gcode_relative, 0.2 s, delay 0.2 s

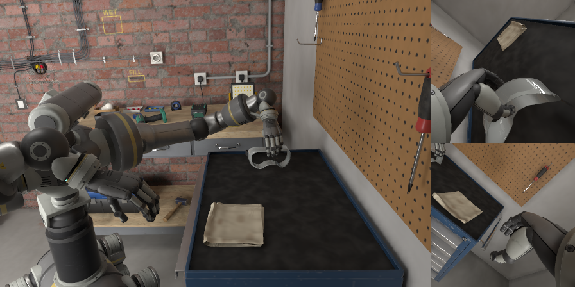R 651 -2 175, 8 19 -98, 65 74 20, 45, tips 13 10 104, 18 68 105, 3 68 105, -11 69 102, -23 70 92. L 475 610 65, 4 2 -100, -74 67 -1, 38, tips 13 -15 104, 18 -65 105, 3 -66 105, -11 -64 102, -23 -62 92. Camera 1143 -222 508, -71 61 -36, 67 74 -5

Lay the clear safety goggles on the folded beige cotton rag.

T1 G91 G1 X0.0 Y0.0 Z0.0 A0.0 B0.0 C0.0 S45.5
T2 G91 G1 X0.0 Y0.2 Z19.3 A0.0 B0.0 C0.0 S21.2
